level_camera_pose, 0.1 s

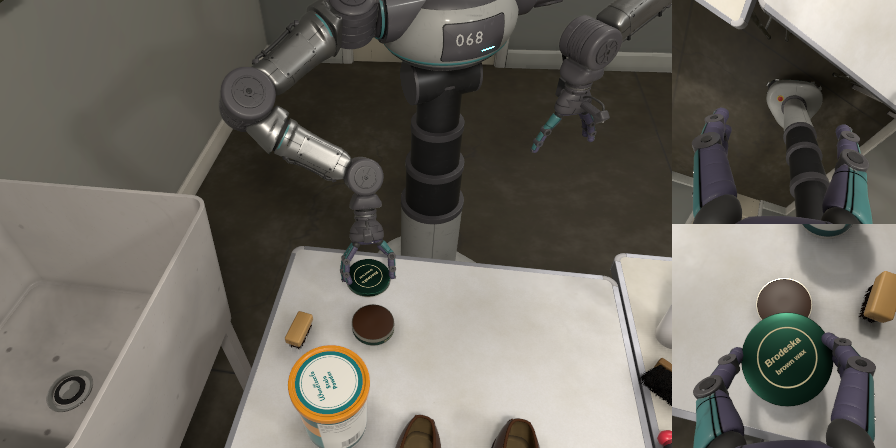R 2 700 567, 1 83 -56, -99 -5 -10, 67, tips 0 -39 97, 8 36 98, -8 43 97. L 335 546 708, 0 100 0, -96 0 -27, 83, tips 0 50 96, 8 -49 97, -8 -49 97. Camera 766, -6 71 70, 100 8 0
R501675392501583444401495490067t500500500i500500500m500500500 L584637427500600500404500473083t500500500i500500500m500500500

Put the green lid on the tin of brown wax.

R501675389502580440401495491053t500513501i500495500m500483501
